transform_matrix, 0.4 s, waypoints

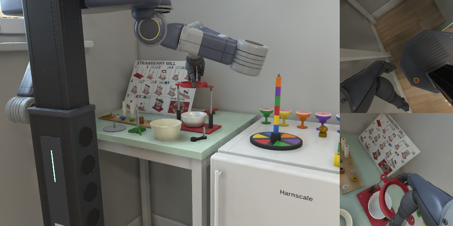R 407 -204 1042, 2 1 -100, 94 33 3, 96, tips 0 -15 119, 23 109 120, 3 111 120, -15 108 119, -28 116 93. L 87 194 578, -67 -6 -74, -74 -6 67, 96, tips 15 12 123, 21 -106 124, 4 -106 125, -13 -107 122, -28 -104 102. Base. Camera -786 -679 1218, 88 43 -23, 43 -90 -3
right matrix: -0.330 0.944 0.024 0.407 0.944 0.330 0.010 -0.204 0.002 0.026 -1.000 1.042; gripper: 0.096; thumb: 0.000 -0.015 0.119; index: 0.023 0.109 0.120; middle: 0.003 0.111 0.120; ring: -0.015 0.108 0.119; little: -0.028 0.116 0.093
left matrix: 0.086 -0.741 -0.666 0.087 -0.996 -0.064 -0.058 0.194 0.000 0.669 -0.743 0.578; gripper: 0.096; thumb: 0.015 0.012 0.123; index: 0.021 -0.106 0.124; middle: 0.004 -0.106 0.125; ring: -0.013 -0.107 0.122; little: -0.028 -0.104 0.102
base: 0.000 0.000 0.000

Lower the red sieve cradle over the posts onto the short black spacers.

right matrix: -0.354 0.935 0.025 0.407 0.935 0.354 0.008 -0.205 -0.002 0.026 -1.000 0.993; thumb: 0.000 -0.003 0.122; index: 0.022 0.105 0.122; middle: 0.003 0.107 0.121; ring: -0.014 0.104 0.120; little: -0.029 0.117 0.092
left matrix: 0.086 -0.741 -0.666 0.087 -0.996 -0.063 -0.059 0.194 0.002 0.669 -0.743 0.578
